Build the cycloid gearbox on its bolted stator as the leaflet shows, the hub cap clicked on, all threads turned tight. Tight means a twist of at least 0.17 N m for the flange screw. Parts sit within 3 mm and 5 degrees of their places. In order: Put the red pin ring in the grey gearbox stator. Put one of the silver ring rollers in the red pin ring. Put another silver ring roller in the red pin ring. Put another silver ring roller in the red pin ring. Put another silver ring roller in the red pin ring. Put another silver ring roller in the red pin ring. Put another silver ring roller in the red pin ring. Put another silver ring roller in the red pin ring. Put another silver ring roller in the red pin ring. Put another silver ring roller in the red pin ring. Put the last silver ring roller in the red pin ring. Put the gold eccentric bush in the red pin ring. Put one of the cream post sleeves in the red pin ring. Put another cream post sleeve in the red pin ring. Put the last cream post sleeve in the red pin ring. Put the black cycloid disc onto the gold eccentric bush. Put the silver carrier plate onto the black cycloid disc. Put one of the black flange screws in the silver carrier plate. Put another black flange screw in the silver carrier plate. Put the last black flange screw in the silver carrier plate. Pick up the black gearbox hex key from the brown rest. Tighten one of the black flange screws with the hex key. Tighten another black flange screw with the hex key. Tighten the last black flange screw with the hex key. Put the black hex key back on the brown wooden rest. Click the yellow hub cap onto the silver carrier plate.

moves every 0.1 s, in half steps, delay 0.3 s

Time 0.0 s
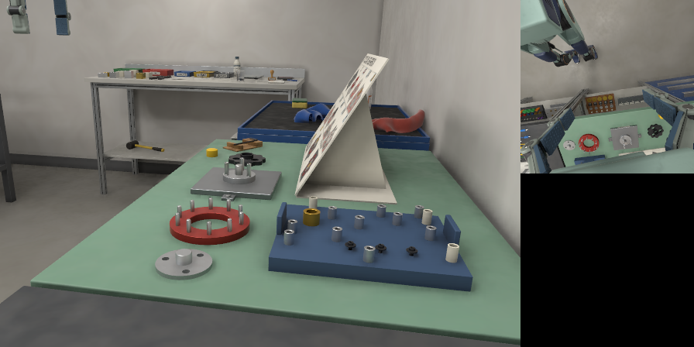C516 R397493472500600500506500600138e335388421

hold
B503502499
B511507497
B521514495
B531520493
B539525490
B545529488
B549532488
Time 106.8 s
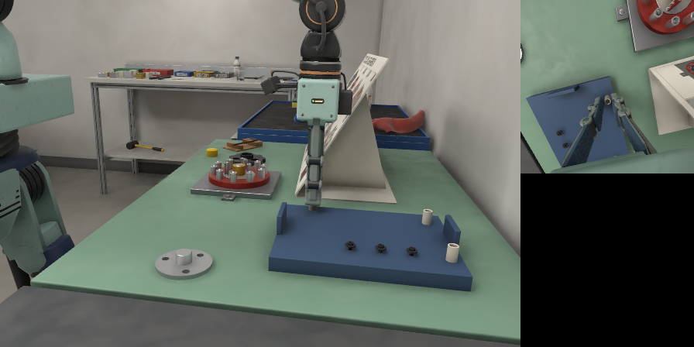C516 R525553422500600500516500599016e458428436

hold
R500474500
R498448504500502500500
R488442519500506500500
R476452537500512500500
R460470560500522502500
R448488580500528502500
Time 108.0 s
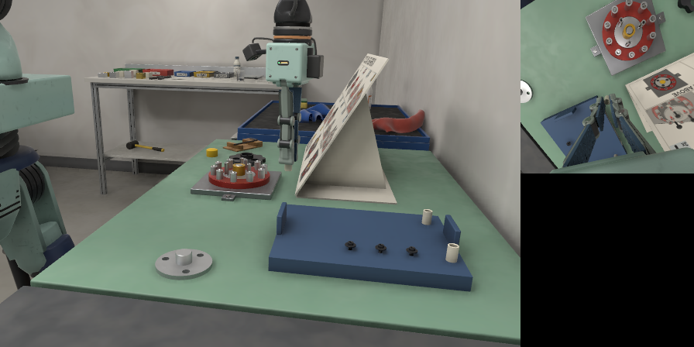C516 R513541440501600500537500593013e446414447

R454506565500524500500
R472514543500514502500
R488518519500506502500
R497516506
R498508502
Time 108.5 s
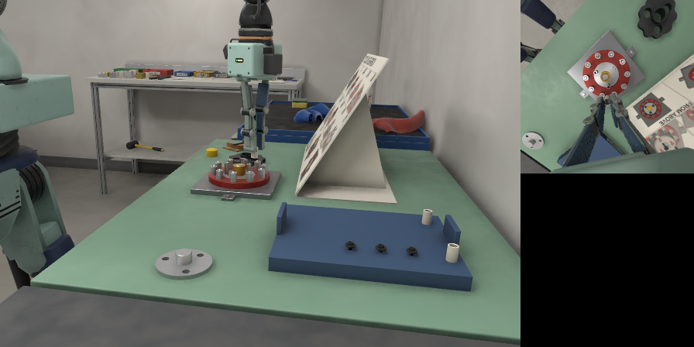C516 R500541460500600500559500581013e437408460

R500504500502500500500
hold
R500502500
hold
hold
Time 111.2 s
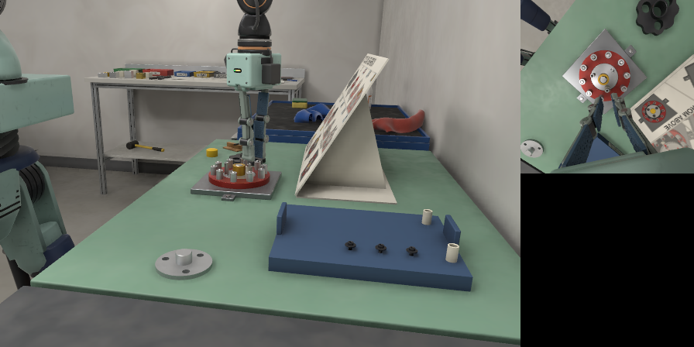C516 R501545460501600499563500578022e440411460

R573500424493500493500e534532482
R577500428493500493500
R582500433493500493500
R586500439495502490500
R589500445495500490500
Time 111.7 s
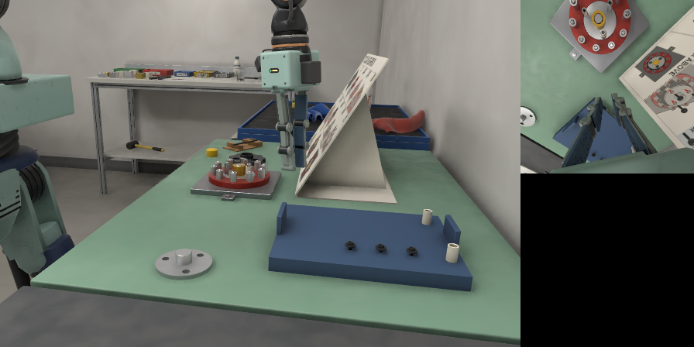C516 R520544437507600494563500578022e449417453

R593500448493500491500
R596500452493500491500
R596500454495500490500
R590504457495500492500
R579510464495500492500
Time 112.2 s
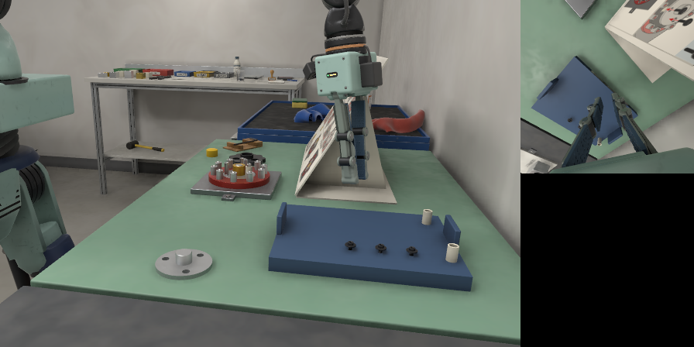C516 R544544421514598488563500577022e460432446

R558518474495500492500
R529524487
R510522497
R502512500
hold
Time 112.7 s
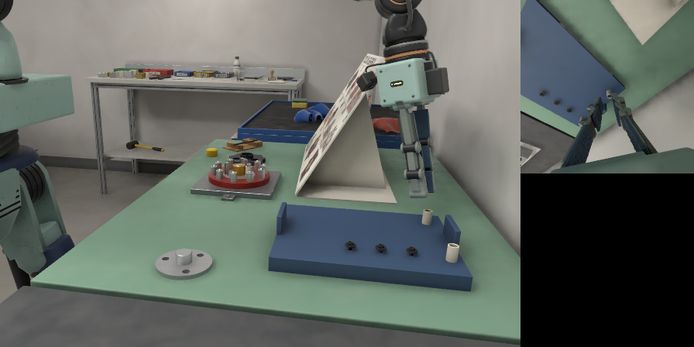C516 R566546410519597484563501577022e469455438

hold
hold
R502510502500496500500
R502520502500492500500
R502524500
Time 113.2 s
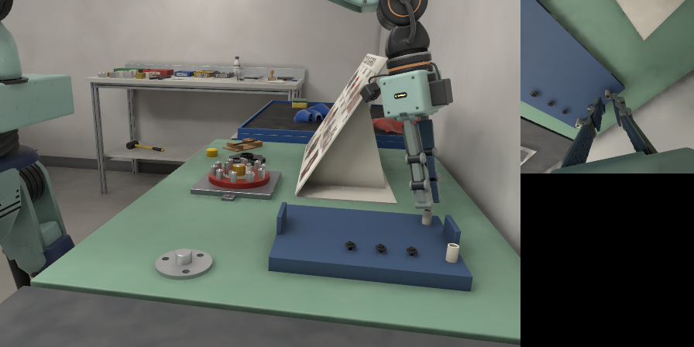C516 R567549410520597483563500577022e470458438

R500518500
R500508500
R500502500
hold
R500500500500500500489
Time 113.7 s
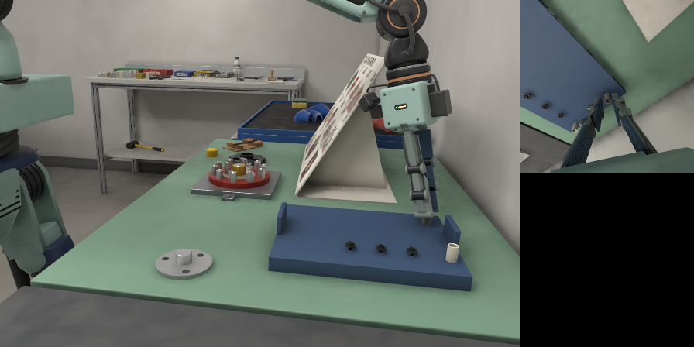C516 R567553410520597484560500580022e470460437

hold
hold
hold
hold
hold
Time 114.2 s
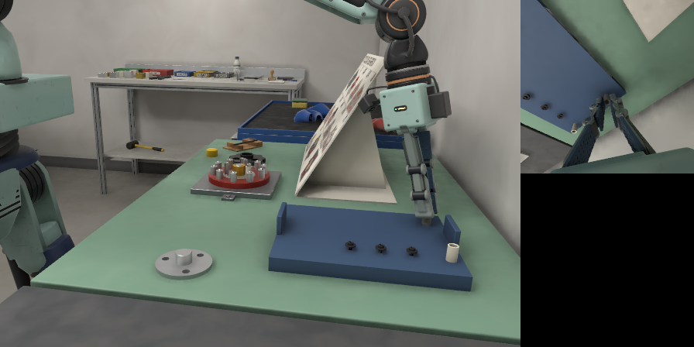C516 R567553410521597484560500580013e470460437

R500474500
R500450500
R496434502
R488436505500502500500
R462454522500508500500
R434474541500514502500
R417490551500518502500
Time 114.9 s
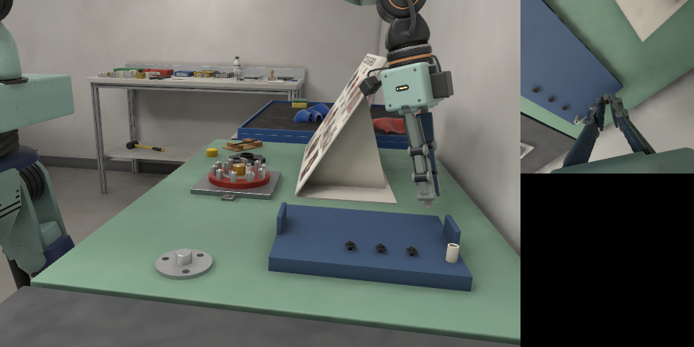C516 R567544410521596484560500580013e469454438

R411500553500520502500
R409504554500520502500
R411504555500520502500
R414504559500520502500
R416504563498520502500
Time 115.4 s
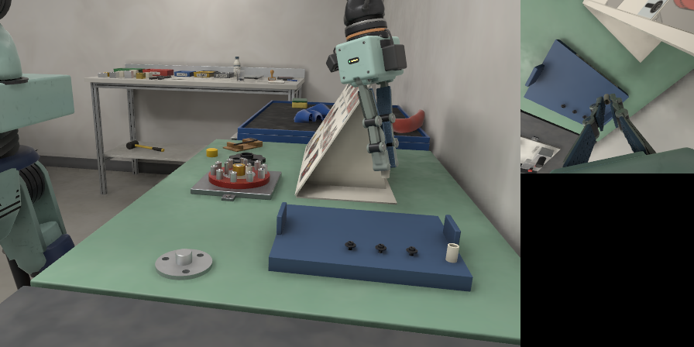C516 R549538420519596482570499571013e459431450

R419506569498520502500
R423504572500520502500
R427504572500520502500
R431504573500520502500
R434504581500520502500
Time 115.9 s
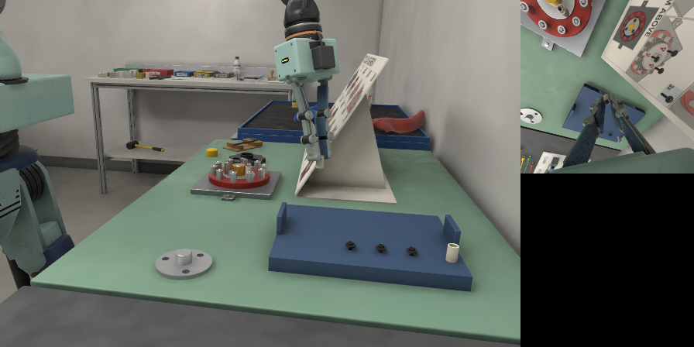C516 R526539437516596478583499556013e446418466

R436504583500520502500
R438504583498520502500e456502559
R440504581498518502500e455504555
R445508574500516502500e462504544
R454510561500514502500
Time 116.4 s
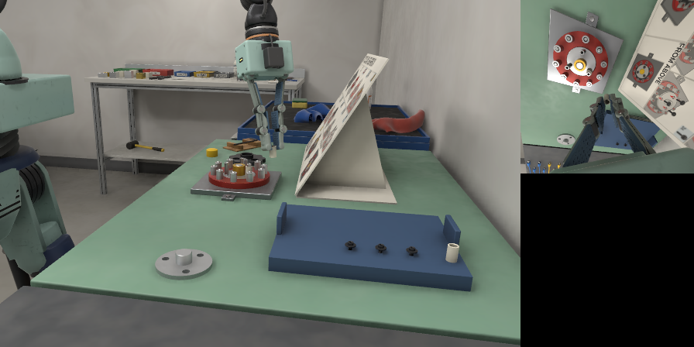C516 R507540459511597476592499540013e433414481

R470516537500510502500
R486520520
R497516506
R500508502
hold
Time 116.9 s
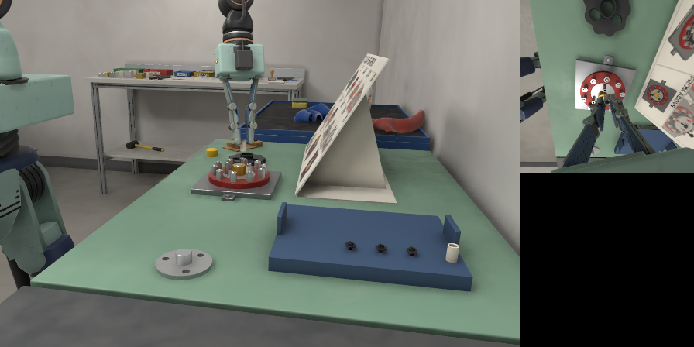C516 R494542476507596475596500527013e424415492

R502502500
hold
R500502500
hold
hold
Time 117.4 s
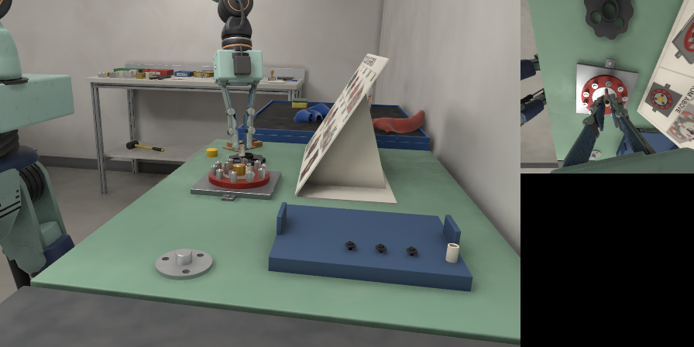C516 R493545477507597475597500526013e424417493

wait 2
R498504500
R498518500
R500532500
R502536498
R500534496500502500500
R498516498
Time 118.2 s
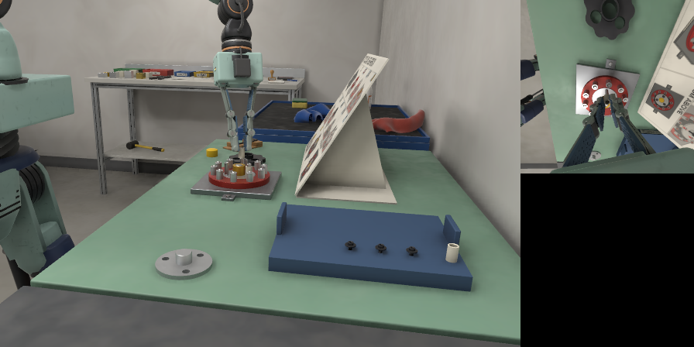C516 R493546477507597475597500526013e425417493

R498502500
hold
hold
R500508500
R500514500
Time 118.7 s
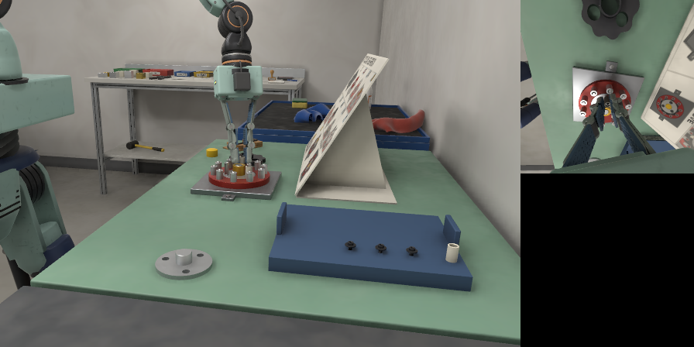C516 R493552477507597475597500525013e428421495

R500512500
hold
hold
R500500500500500500505
hold
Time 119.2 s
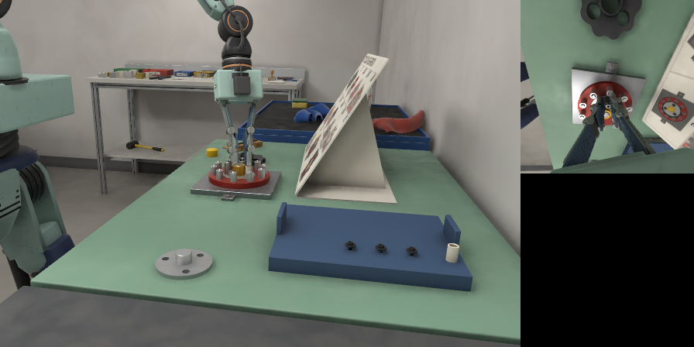C516 R493554477507597475597500525013e429422496

hold
R500500500
R500496500
R500474500
R504452496500498500504
R516450476500492500500
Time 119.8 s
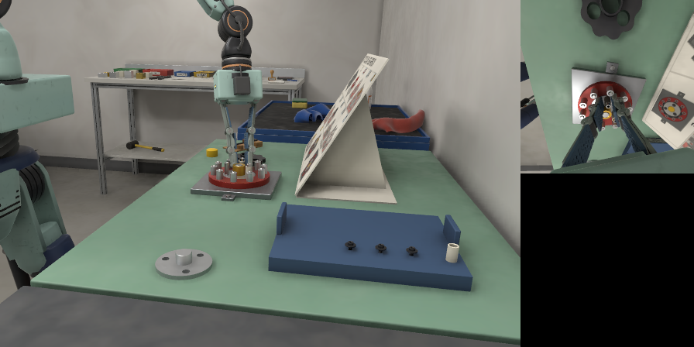C516 R493554477507597475597500525018e429422496

R533460452500484500500
R549478431498478500500
R558492422498474500500
R562500417498472500500
R562500415500472500500
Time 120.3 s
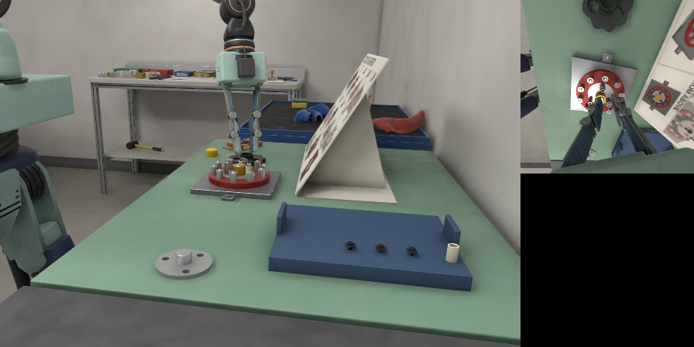C516 R496544472509597475595500531022e427416490

R561500413500470498500
R559500413500470498500
R560500415500472498500
R562500415500472498500
R560500415500472498500
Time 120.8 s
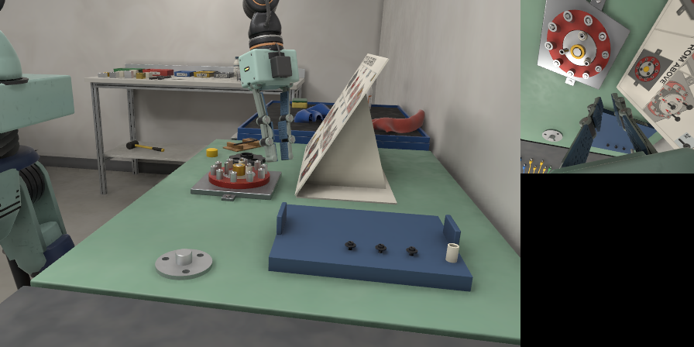C516 R513544449515596477583500555022e439416474

R560498415500472498500
R562498415498472498500
R562500415500472498500
R560500415500470496500
R560500415500472496500
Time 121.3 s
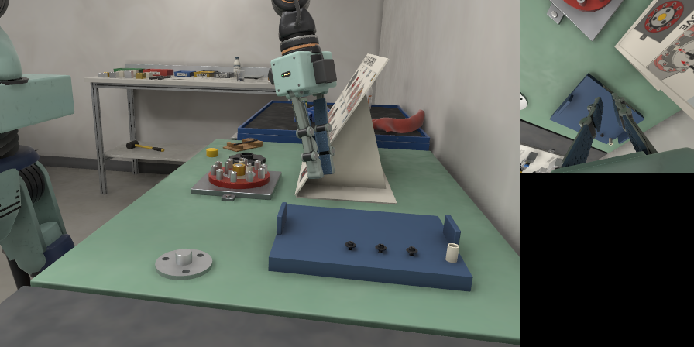C516 R530543425521596482565500576022e450419454

R560500415500472498500
R561500413500472498500
R560500415500472496500
R560500417500472496500
R555502426500474496500
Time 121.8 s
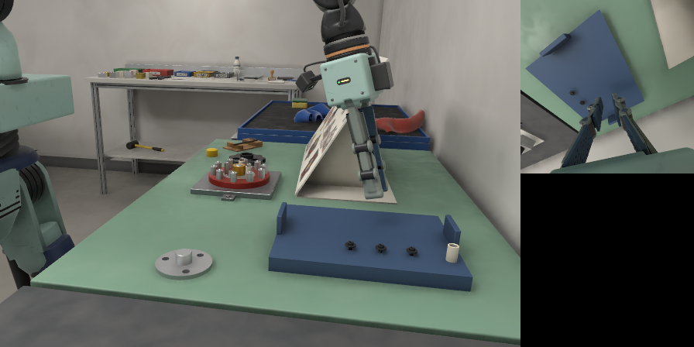C516 R547543402526596487542501591022e458429431

R546506437500478496500
R530512459500486498500
R514518480
R506514495
R502506500500500498500
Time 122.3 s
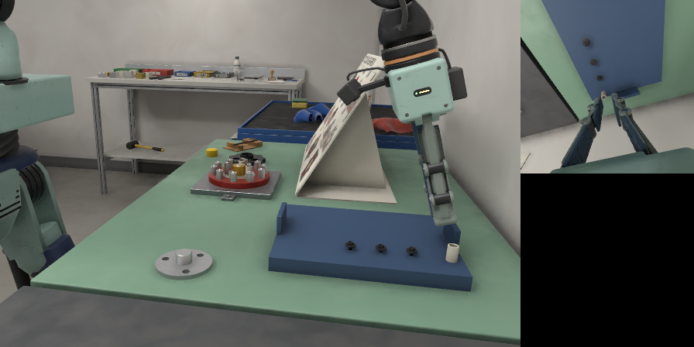C516 R561544382529595494520500598022e463449413

R500500500
R500500500
hold
hold
R500516502
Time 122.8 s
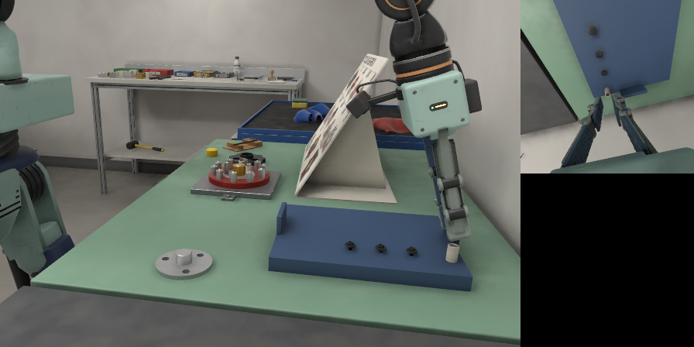C516 R563547378530595495516500599022e463454411

R500530502
R500532502
R500524502
R500514500
hold
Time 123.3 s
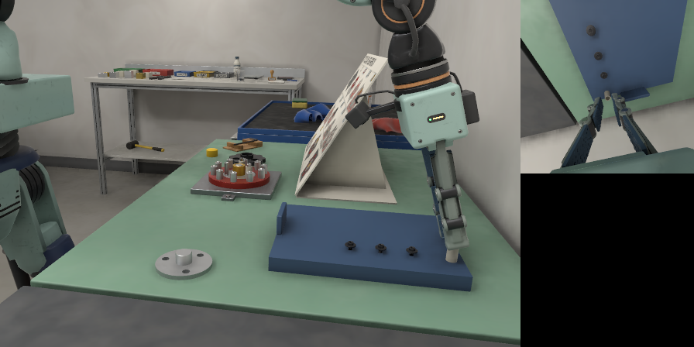C516 R564551378530595495516500599022e464456411

hold
R500500500500500500489
R500500500
hold
hold
hold
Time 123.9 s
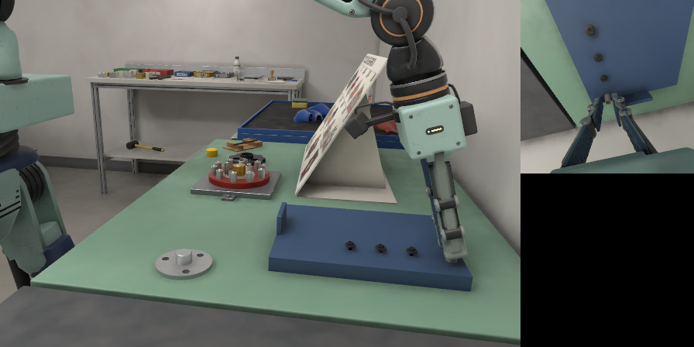C516 R564553379530595495516500599022e464458410

hold
R500474500
R500446500
R496430504
R487436513500498500500
R468456537500492500500
